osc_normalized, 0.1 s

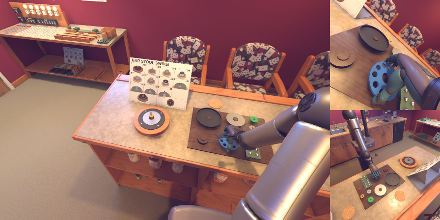R 550 -65 41, 9 1 -100, 99 5 9, 96, tips 16 -23 117, 22 96 124, 4 97 124, -13 95 122, -28 114 95. Base. Camera 21 171 774, 67 15 -73, 22 -98 0

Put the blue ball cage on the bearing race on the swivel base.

[0.002, 0.021, 0.064, 0.000, 0.000, 0.007, -0.87, 0.000, 0.000, 0.000, 0.000, 0.000, 0.000, 0.000, 0.000, 0.000, 0.000, 0.000, 0.000, 0.000, 0.000, 0.000, 0.000, 0.000, 0.000]
